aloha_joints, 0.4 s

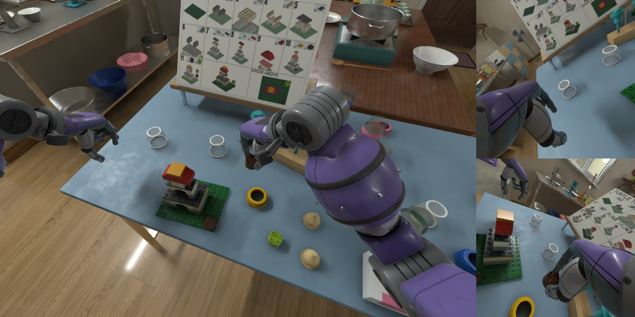R joints 55 17 -31 121 28 -94 14, 476 -35 888, 0 1 -100, 85 53 1, 15, tips 17 26 124, 16 67 125, 6 45 63, -10 44 55. L joints 49 59 -19 101 59 -63 5, 531 340 859, 0 0 -100, -97 26 0, 27, tips 14 -18 124, 15 -76 125, 7 -43 74, -10 -41 66. Torso joints 406. Base. Head 0 52. Camera 170 0 1279, 62 0 -79, 0 -100 0
[0.850, 1.025, -0.326, 1.771, 1.030, -1.095, 0.090, 0.28, 0.014, -0.018, 0.124, 0.015, -0.076, 0.125, 0.007, -0.043, 0.074, -0.010, -0.041, 0.066, 0.968, 0.304, -0.543, 2.112, 0.483, -1.649, 0.239, 0.15, 0.017, 0.026, 0.124, 0.016, 0.067, 0.125, 0.006, 0.045, 0.063, -0.010, 0.044, 0.055, 0.406, 0.000, 0.000, 0.000, -0.001, 0.906]

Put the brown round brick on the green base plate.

[0.849, 1.025, -0.326, 1.772, 1.030, -1.095, 0.090, 0.28, 0.014, -0.017, 0.124, 0.015, -0.076, 0.125, 0.007, -0.043, 0.074, -0.010, -0.041, 0.065, 0.915, 0.219, -0.708, 1.962, 0.434, -1.439, 0.125, 0.00, 0.018, 0.044, 0.119, 0.018, 0.050, 0.120, 0.006, 0.045, 0.063, -0.010, 0.044, 0.055, 0.406, 0.000, 0.000, 0.000, 0.000, 0.906]
